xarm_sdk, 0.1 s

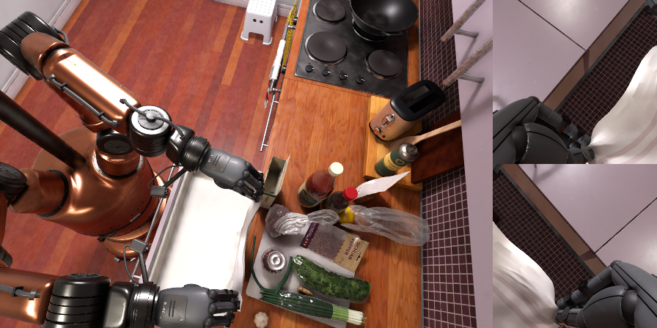R 583 243 1343, 39 57 -73, 42 59 69, 0, tips 12 31 106, 19 42 105, 5 43 107, -11 39 102. L 457 367 1342, 56 39 -73, -60 -41 -68, 0, tips 13 -31 104, 17 -43 106, 4 -42 106, -10 -39 102. Camera 549 261 1833, -29 24 -93, 52 85 6
right.set_servo_cartesian([582.9, 243.1, 1342.9, 136.5, -0.3, 145.2])
right.set_gripper_position(0)
right.move_thumb(12.1, 31.2, 105.7)
right.move_index(18.8, 41.7, 105.3)
right.move_middle(4.7, 43.0, 106.6)
right.move_ring(-10.8, 38.5, 101.8)
left.set_servo_cartesian([456.8, 367.0, 1342.1, -137.1, 0.4, -55.1])
left.set_gripper_position(0)
left.move_thumb(12.6, -30.6, 104.0)
left.move_index(17.4, -43.4, 105.8)
left.move_middle(3.5, -41.5, 106.0)
left.move_ring(-10.2, -38.5, 102.0)

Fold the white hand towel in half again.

right.set_servo_cartesian([582.9, 243.0, 1343.0, 136.6, -0.3, 145.1])
right.move_thumb(14.5, 53.4, 96.9)
right.move_index(16.5, 30.3, 100.5)
right.move_middle(4.4, 34.8, 102.3)
right.move_ring(-10.8, 39.2, 102.1)
left.set_servo_cartesian([456.7, 367.0, 1342.2, -137.1, 0.4, -55.1])
left.move_thumb(14.4, -47.1, 97.6)
left.move_index(16.5, -30.2, 100.0)
left.move_middle(4.0, -36.3, 102.8)
